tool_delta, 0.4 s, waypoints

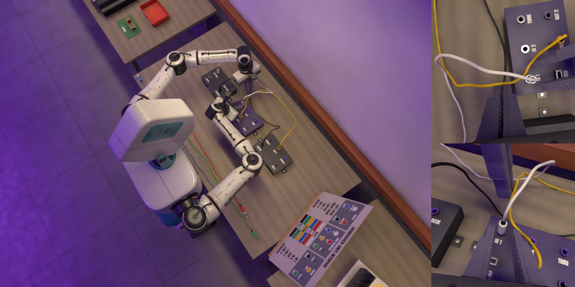R 41 1373 653, 48 74 48, 69 1 -72, 27. L 92 1350 712, 14 97 -20, -83 1 -55, 3. Base. Camera 1459, -6 95 31, 100 6 0

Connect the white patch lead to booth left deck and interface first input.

R515549416497481480500 L482527340500487500504
